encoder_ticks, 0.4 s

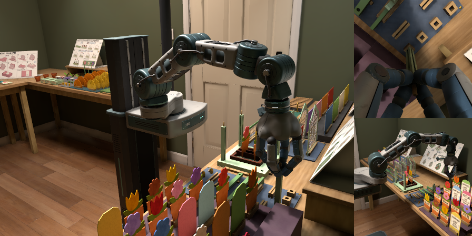R joints 69 -56 52 52 -4 70 -10, 650 -268 159, 11 0 -99, 99 1 11, 7, tips 0 -12 156, 14 0 157, 0 14 157, -12 0 157. Torso joints 593. Base. Camera 868 -980 552, -58 75 -32, 80 60 -4
2834,1410,2639,2637,2006,2849,1936,7,0,-12,156,14,0,157,0,14,157,-12,0,157,593,0,0,2048

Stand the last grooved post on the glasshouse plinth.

2819,1429,2617,2626,1998,2881,1941,0,0,12,138,-26,0,125,0,-26,125,28,0,124,593,0,0,2048
